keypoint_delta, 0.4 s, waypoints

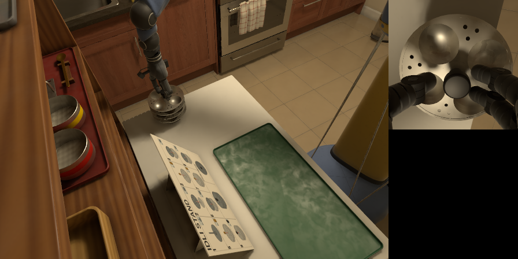R -222 758 808, 0 100 0, -53 0 85, 42, tips 0 -33 176, 15 31 178, -15 32 178. Camera 912, -9 79 61, 99 11 0

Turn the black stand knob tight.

R500500502496500507504500493t500504500i500495500m500495500
